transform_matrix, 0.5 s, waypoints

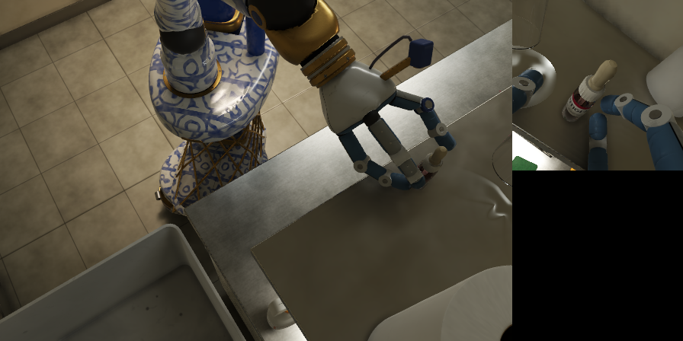R 508 470 579, 51 74 -44, 83 -56 0, 43, tips 0 -65 147, 11 6 146, -10 7 146. Camera 762 345 1065, -41 -10 -91, -22 98 -1
matrix: 0.244 0.826 0.508 0.508 0.366 -0.564 0.741 0.470 0.898 0.005 -0.440 0.579; gripper: 0.043; thumb: 0.000 -0.065 0.147; index: 0.011 0.006 0.146; middle: -0.010 0.007 0.146

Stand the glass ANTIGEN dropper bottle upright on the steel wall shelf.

matrix: 0.244 0.826 0.509 0.481 0.366 -0.564 0.740 0.415 0.898 0.005 -0.440 0.592; thumb: 0.000 -0.065 0.146; index: 0.010 0.006 0.146; middle: -0.010 0.006 0.146
